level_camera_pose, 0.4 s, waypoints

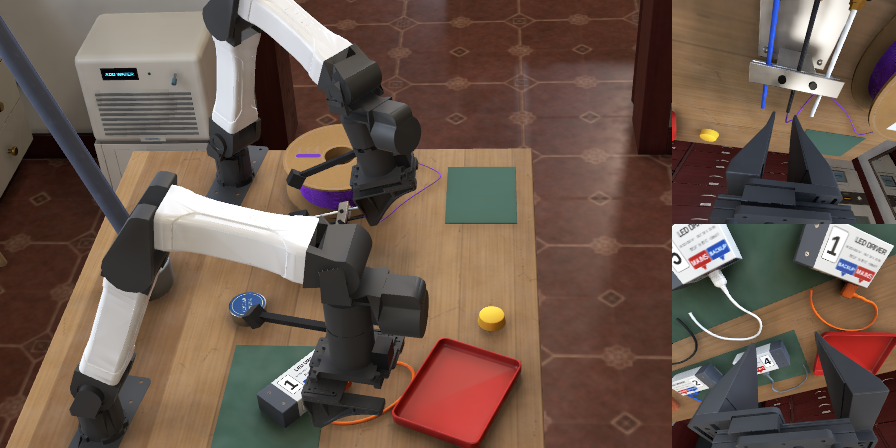R -105 1070 986, 1 100 1, 27 -1 96, 75. L -37 1108 1407, 26 97 0, 10 -2 99, 23. Camera 1185, -5 62 78, 100 9 0
R474767496501600501527499596075 L491777602526597500510498599023

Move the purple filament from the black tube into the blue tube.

L491777602526597500510498599000
